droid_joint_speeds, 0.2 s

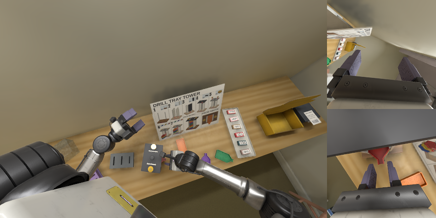R joints 49 25 -109 109 -125 45 -28, 234 14 96, -24 45 -86, 88 47 0, 30. L joints -44 2 9 139 90 -20 25, 293 236 317, 96 -26 4, 3 27 96, 94. Torso joints 682. Base. Camera 208 33 867, 32 22 -92, 56 -83 0

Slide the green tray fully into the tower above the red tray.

[0.19, 0.37, -0.08, 0.05, 0.30, -0.22, -0.32, 0.64, -0.01, 0.00, 0.00, 0.01, -0.01, 0.00, 0.01, 0.00, -0.003, 0.000, 0.000, 0.00]
